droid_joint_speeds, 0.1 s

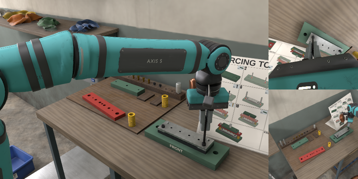R joints 40 3 99 0 78 -63, 541 -404 116, -1 0 -100, -39 92 0, 5. Base. Camera -111 -486 572, 81 39 -45, 40 -91 -6

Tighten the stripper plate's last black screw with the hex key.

[-0.18, -0.08, -0.06, 0.03, 0.14, 0.48, 1.00, 0.000, 0.000, 0.00]
